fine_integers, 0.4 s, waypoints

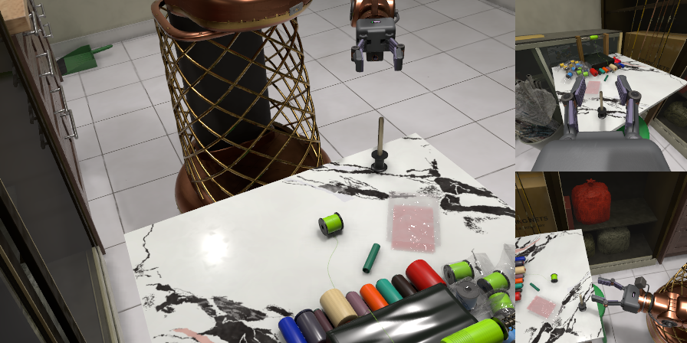R 648 58 847, 87 -49 -2, -49 -87 0, 53. Camera 1366 -420 1281, -75 24 -61, 38 92 -11
64847,5759,84670,19539,-5056,19166,5339

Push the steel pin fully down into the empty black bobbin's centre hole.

63770,6562,85233,19443,-5163,19124,6697
